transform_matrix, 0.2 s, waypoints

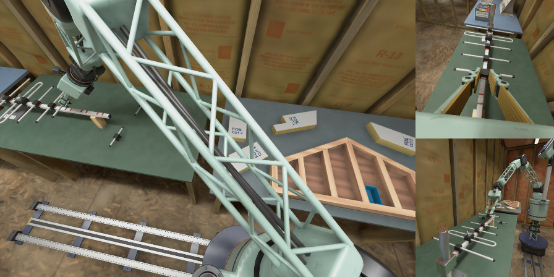R 539 1014 185, -1 75 -66, 100 1 0, 27. Base. Camera 49 223 799, 54 10 -84, 18 -98 0
matrix: -0.011 1.000 -0.009 0.539 0.660 0.015 0.751 1.014 0.751 0.002 -0.660 0.185; gripper: 0.027
base: 0.000 0.000 0.000

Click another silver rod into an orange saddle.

matrix: -0.006 1.000 0.003 0.539 0.643 0.001 0.766 1.033 0.766 0.007 -0.643 0.167; gripper: 0.000
